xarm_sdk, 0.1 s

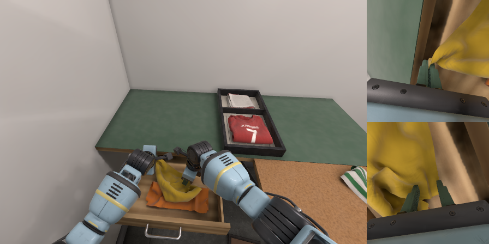R 529 25 727, 5 22 -98, 96 -28 -1, 38. L 588 178 778, 64 1 -77, -77 0 -64, 2. Base. Head 5 42. Camera 142 7 1411, 74 6 -67, 9 -100 0
right.set_servo_cartesian([529.1, 25.5, 726.9, -179.1, -12.8, 73.5])
right.set_gripper_position(297)
left.set_servo_cartesian([587.7, 177.7, 778.0, -140.2, 0.2, -89.8])
left.set_gripper_position(15)
base.move(0.0, 0.0, 0.0)
head.move(5.0, 42.0)

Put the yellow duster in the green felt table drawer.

right.set_servo_cartesian([528.2, 25.9, 723.2, -179.2, -12.9, 73.5])
left.set_servo_cartesian([587.5, 177.5, 778.0, -140.2, 0.2, -89.8])
head.move(4.9, 41.9)
